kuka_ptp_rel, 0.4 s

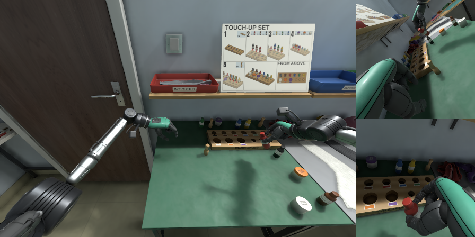R joints 51 84 -53 106 58 -47 72, 546 -405 897, 19 30 -94, 85 -53 1, 13, tips 16 28 124, 16 66 125, 7 45 63, -10 43 56, -22 42 51. L joints 52 20 -32 69 92 -72 -67, 582 35 868, 5 -43 -90, -11 89 -43, 21, tips 15 -22 124, 15 -71 125, 6 -44 75, -10 -40 66, -22 -39 59. Torso joints 230. Base. Head 0 28. Camera 154 0 1296, 81 0 -59, 0 -100 0

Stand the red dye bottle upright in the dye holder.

R: PTP_REL {A1 3.80, A2 -5.33, A3 -5.46, A4 -6.69, A5 -1.14, A6 9.07, A7 6.74}
R: GRIP(0.0)
L: GRIP(20.8)
